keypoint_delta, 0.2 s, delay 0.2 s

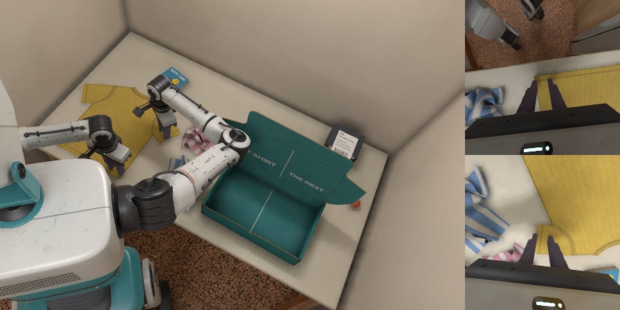R -125 1151 696, 0 100 0, -49 0 87, 28. L -272 1151 541, 0 100 0, -89 0 46, 28. Base. Camera 1179, 9 88 47, 99 -11 0

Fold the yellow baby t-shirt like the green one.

R499515502 L499514501499501500499501500 B500500500
